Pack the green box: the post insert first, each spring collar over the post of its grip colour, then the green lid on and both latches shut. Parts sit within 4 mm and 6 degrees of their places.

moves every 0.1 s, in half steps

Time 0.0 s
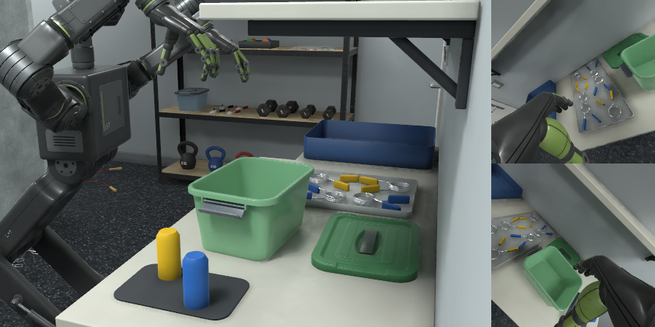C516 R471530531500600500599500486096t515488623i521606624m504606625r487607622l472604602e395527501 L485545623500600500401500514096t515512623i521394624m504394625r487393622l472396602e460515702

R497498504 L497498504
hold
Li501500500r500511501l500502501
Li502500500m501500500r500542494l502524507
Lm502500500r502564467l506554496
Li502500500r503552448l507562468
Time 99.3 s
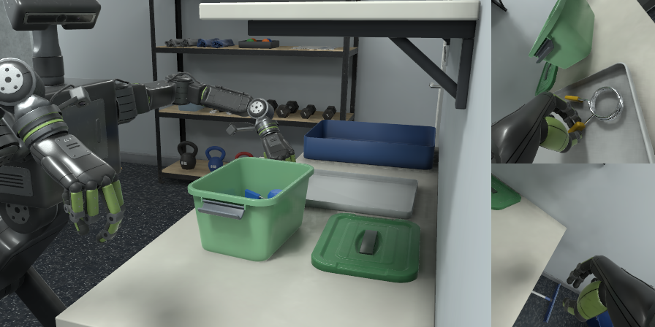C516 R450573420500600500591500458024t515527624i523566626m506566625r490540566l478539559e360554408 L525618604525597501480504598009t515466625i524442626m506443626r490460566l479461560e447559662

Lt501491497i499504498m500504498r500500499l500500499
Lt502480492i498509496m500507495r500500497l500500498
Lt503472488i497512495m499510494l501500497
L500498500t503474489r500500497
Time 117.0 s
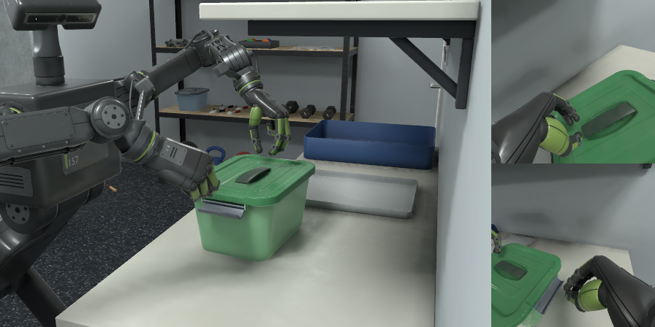C516 R483577474519577561595500470000t515542624i524550625m506550625r490541560l478540555e388545407 L514576541490598481410500544017t515469623i523437625m506436624r490460565l479461559e473527634

R503530510519502492500 L545492594469500514500t500499501
R500534504519500492500 L545492594470500516500t500498501i500505500m500504500
R499538498520500494500 L542494593470500516500t500497500i500505500m500504500
R499540498520500494500 L539502581469500514500t500496500i500505500m500504500
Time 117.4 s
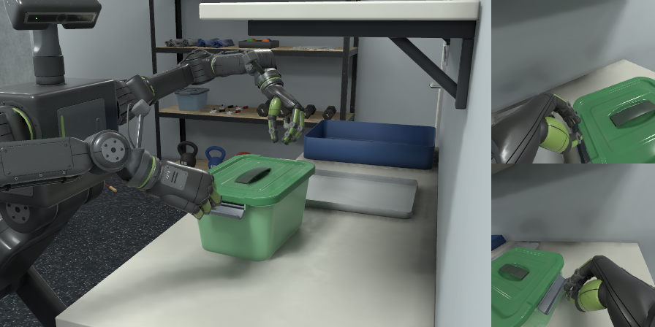C516 R484585476523566571595500469000t515542624i524550625m506550625r490541560l478540555e386551406 L524574561480589458410500544011t515467624i524442625m506441625r490460566l479461559e464542650

R499540498519500492500 L530516565469500514500t500495500i500505500m500504500
R496538497519500492500 L519534544469502514500i500505500m500504500
R496538497518500495500 L511548526469502514500t500496500i500505500m500504500
R498536501518500495500 L506558511469500514500t500495500m500505500
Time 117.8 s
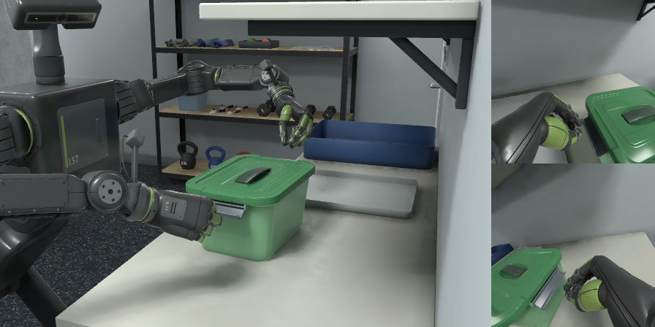C516 R484593476525555580595500470000t515542624i524550625m506550625r490541560l478540555e384556406 L529581571470573439410500544000t515462624i524448626m506446625r490460566l479461559e460551655

R501534506515500494500 L500566504468500517500t500495500
R504530512513500495500 L499568503468500517500t500497499i499503499m500501499
R504526512513500495500 L498564501469500514500t501487495i498507497m500506497r500500498l500500499
R504516512 L495550491476500510500t502477489i496512495m499511494r500500497l500500497
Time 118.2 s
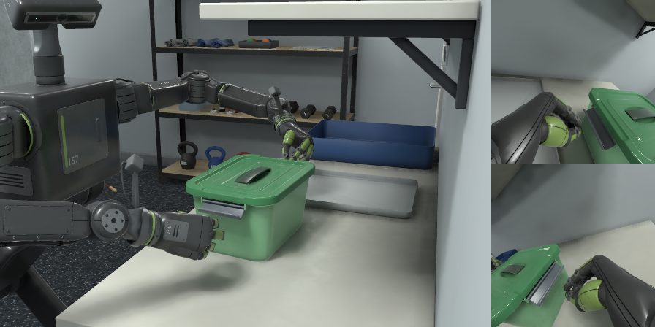C516 R485600478527544585595500470000t515542624i524550625m506550625r490541560l478540555e386564406 L529595571463553424410500544000t515458624i524450625m506449624r490460566l479461559e461557654

R504506512504500498500 L492534484483500507500t502484494i498508497m499507497r500500497l501500497
R503500510 L488526481487500505500t501494498i499503499m499502499r500500497
R505498513 L484518479491498505500t500499499i500501499m499500500r500500497l501499498e497536499
R508498519 L482506471t500499499r500500497l500500498e499524498
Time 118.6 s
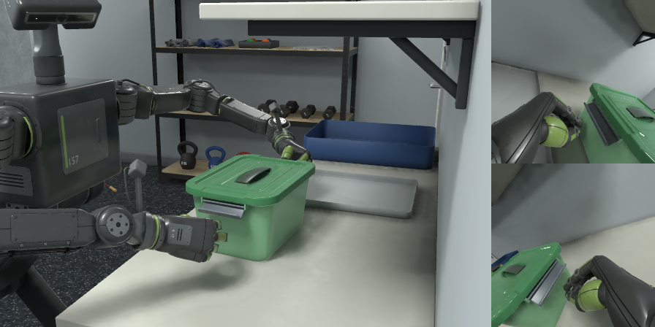C516 R487601481527543586595500470000t515542624i524550625m506550625r490541560l478540555e387568407 L527602567461543419410500543000t515457624i524450625m506450624r490460562l479461556e461564653

R509498522 L481498469500500500500r500499498l500500498e498510501
R509496522502502499500 L482496471l500499499e501510497
R505490513 L490490485i500502500l500499500
R498482496 L499482503
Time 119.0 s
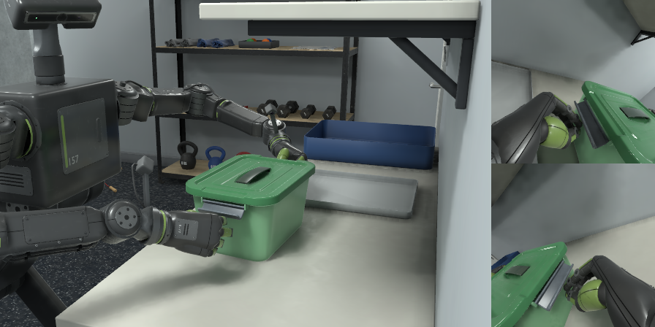C516 R489600485528542586595500469000t515542624i524550625m506550625r490541560l478540555e390572408 L524601562461543419410500543000t515458623i524449625m505450624r490459560l479460554e461566653

R492480489 L504480512t501497500m501501500
R490476490 L504476512i499502499
R493472490 L501472511
R494468494 L499468507
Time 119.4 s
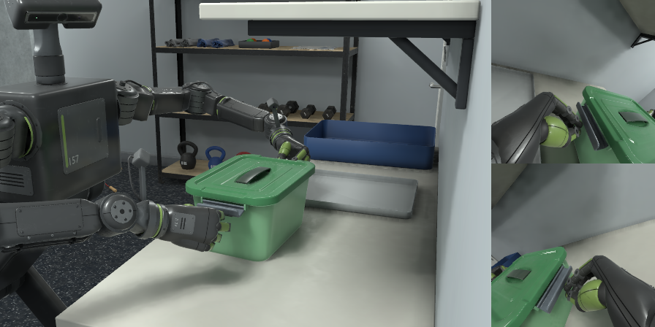C516 R488596483528542586595500469000t515542624i524549625m506550625r490541560l478540555e388567407 L526597565461543419410500543000t515458624i524450625m506450625r490459560l479459554e460564654

R496464500 L497464499
R498464505 L495464496
R501468511e512482501 L494470492
R505474513 L494476492
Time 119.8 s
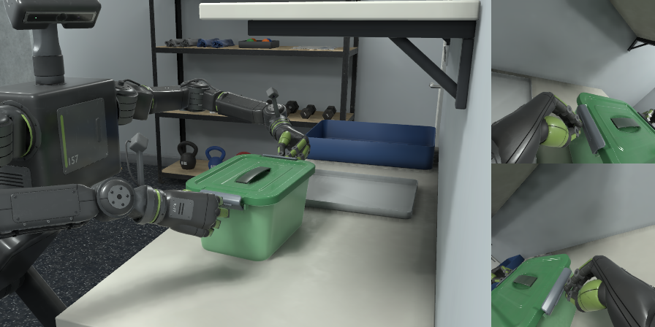C516 R488589483528542586595500469000t515542624i524549625m506550625r490541560l478540555e388563406 L526590564461543419410500543000t515458624i524450625m506450625r490459560l479459554e460563655

R507484517 L491482487
R506494520 L487492480
R506500520t500504499 L487500480t501494498i499503499m500502499
R504506520 L486506478t503483493i498508497m499508496
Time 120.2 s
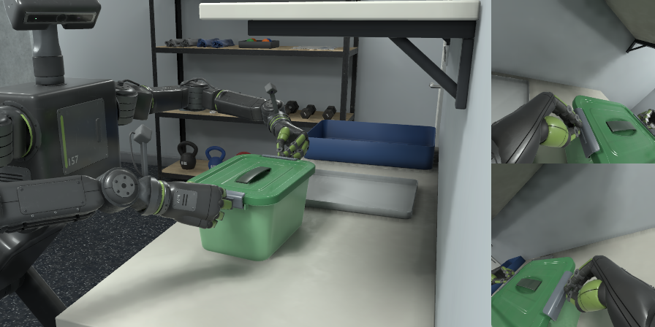C516 R489587485529542586595499468000t514541624i523547624m506550625r490541560l478540555e391563407 L525587562462543418410501543000t513458624i524450625m506449625r490459560l479459554e460563655

R506508524t500504499 L488510477t505473487i496513494m498513492r500499499l500500499
R505510527 L486512478t506471485i496513494m498514492r500499498l500499498
R503510528i501504502 Lm498513492r500499497
R501512524t500504498 Lt506472486l500499498
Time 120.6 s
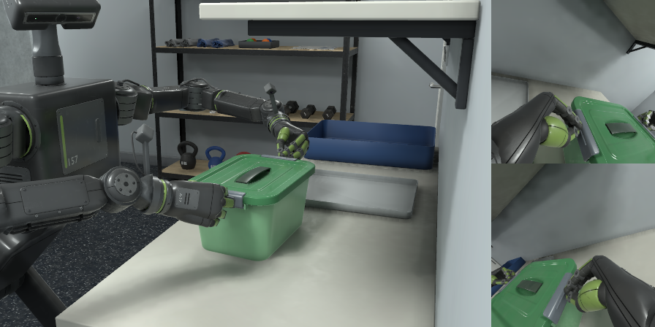C516 R490586486530541586595499468000t513540624i523545623m506549625r490541560l478540555e392564407 L525587561463543418409501542000t513457623i523453624m507450625r490458558l478459553e460563655

L483512480r499499498
Ri502505502 Ll500500499
R501512522 L484512483t506474487i497509495
R490508503t500503499i502507503m500501500r500500501l501500501 L495506503t505479490i498506496m499509494r500500501l500501501
R480500479t500499500i504511503m500504501r500499504l501499502 L507498530503502501500t503492497i499500500m499503498r500501504l500500503
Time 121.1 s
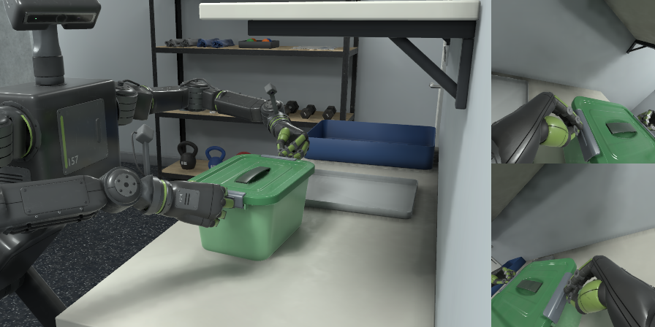C516 R489587485529541586595500469000t513540624i524547624m506549624r490541560l479540555e391564407 L525587561462543418410501543000t515455623i525454624m506450625r490457557l478459552e460563655

R461488460494500501500t500490500i502516502m500512501r500499505l501498503 L509486559507500496500t500511501i499486502m500489500r501503506l501502507
R438480451488500504500t499494500i500508500m500507500r500500505 L498478578511502494500t500508501i499492501m500495500r500502507l501501504
R420472456483500507500t500485500i500515500m500515500r500500502l500500502 L481472585516502492500t500518501i501483501m500485500
R413466464479500507500t500496500i499504500m500504500r500500501 L473468587519500490500t500507501i500494500m500496501r500499503l500500502
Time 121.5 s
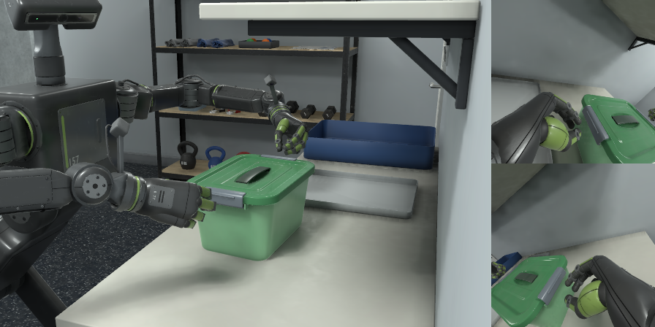C516 R478583476528549583595500469013t513532624i525561626m506560625r491540565l479538558e375557406 L525584577463550422410501543007t515464624i524442625m506441625r490460564l479460557e453560659

R416468470477498508500t501486500i499514500m500515500 L472468580520500491500t500514501i499486500m500487501r500500502
R424472472479498507500t501497500i499503500m500504500l500500501 L475472572519500492500t500503500i499497499m500498500
R440478480485498506500t501489501i499511500m500512500l500500501 L483478557514500493500t500513500i499487500m500487500
R459484486489500506500 L487484539511502494500i500491500l501501501
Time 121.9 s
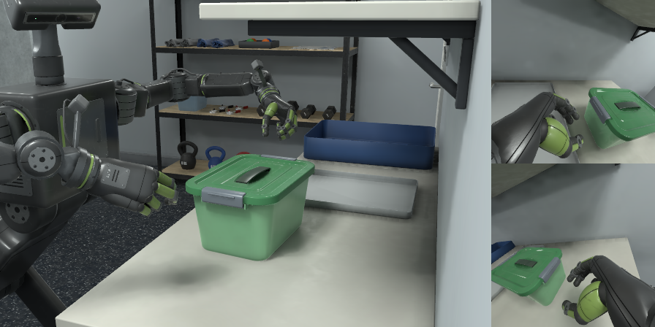C516 R461578470525562575595499469034t514522624i524571626m506571625r491540566l479539559e357557409 L519579593467563429410501543028t515475624i524431625m506432625r490460566l478460559e444557663

R479490491t501494500 L493490522
R493496495498498501500t501498500i500502500
Rt501500500 L502500499502500499500
hold
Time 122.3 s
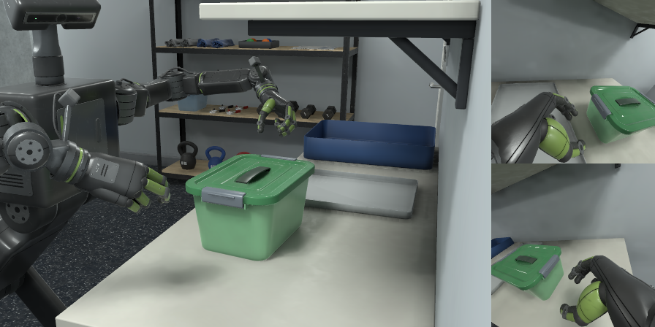C516 R458577469524564573595500470046t515516624i524577626m506577625r491540566l479539559e354558410 L519578596467565431410501543045t514483624i524423625m506423625r490460566l479461560e442556664

L499498498500500500500
L499498498
hold
L500498496
R500500496
L500500496
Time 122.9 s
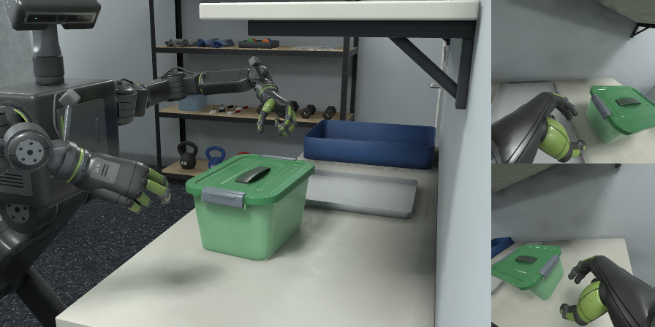C516 R458577469524564573595500470045t515517625i524577626m506577625r491540566l479539559e354558410 L519578596467565431410501543045t514483624i524423625m506423625r490460566l479461560e442556664

R501500497
hold
hold
hold
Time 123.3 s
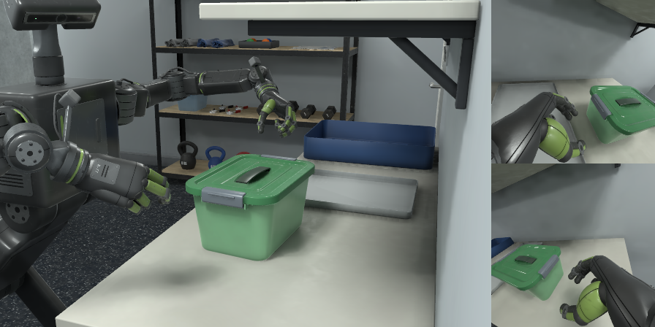C516 R459577468524564573595500470045t515517625i524577626m506577625r491540566l479539559e354558410 L519578595467565431410501543045t514483624i524423625m506423625r490460566l479461560e442556664

hold
hold
hold
hold
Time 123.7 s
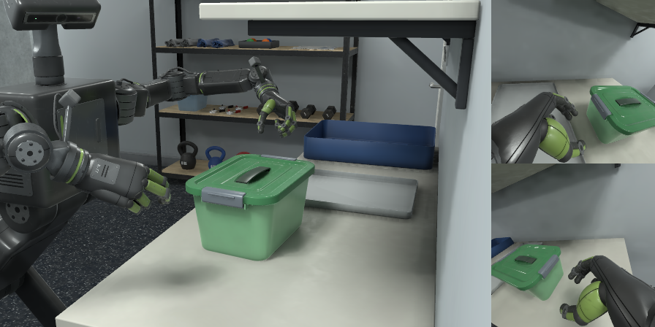C516 R459577468524564573595500470045t515517625i524577626m506577625r491540566l479539559e354558410 L519578595467565431410501543045t514483624i524423625m506423625r490460566l479461560e442556664

done
